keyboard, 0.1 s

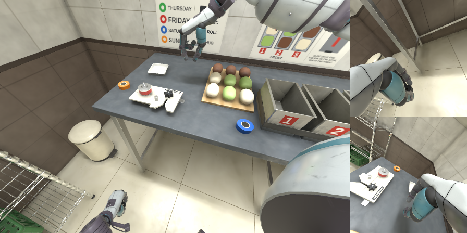R 68 224 568, 1 100 0, -93 1 38, 7, tips 21 39 153, 24 78 155, 9 54 93. L -279 824 120, -1 100 0, 18 1 -98, 19, tips 22 -37 153, 30 -75 155, 6 -79 154. Base. Camera 1227, 0 73 68, 100 0 0

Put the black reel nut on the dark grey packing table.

L> a7 r22 w9 x15 thumb 0 2 0 index 1 -2 0
